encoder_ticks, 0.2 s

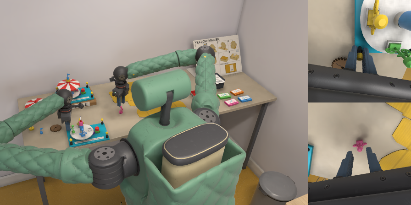R joints 105 45 -110 116 -84 77 44, 689 -156 81, 0 0 -100, 42 -91 0, 31. L joints 83 50 -87 117 84 -89 -48, 684 188 34, 0 0 -100, -91 41 0, 13. Torso joints 536. Camera -625 568 1155, 65 -49 -58, -56 -83 6
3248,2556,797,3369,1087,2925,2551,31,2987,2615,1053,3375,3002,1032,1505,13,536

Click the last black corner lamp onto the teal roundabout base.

3247,2556,797,3368,1087,2925,2551,31,2981,2615,1051,3374,2996,1036,1504,0,536
